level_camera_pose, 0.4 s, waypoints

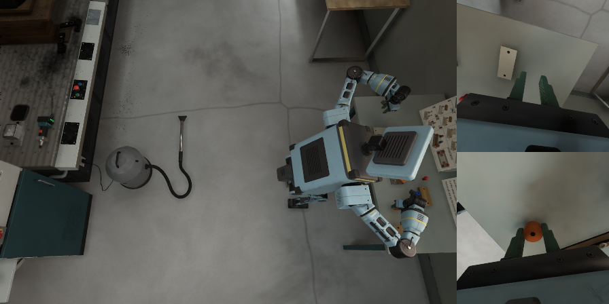R 1068 1763 252, 0 100 0, 97 0 -23, 34. L 1050 1625 903, 0 100 0, -3 0 100, 27. Base. Camera 1793, -2 94 35, 100 2 0
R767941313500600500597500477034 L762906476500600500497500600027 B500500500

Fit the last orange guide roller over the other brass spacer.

R768921318500600501597501478024
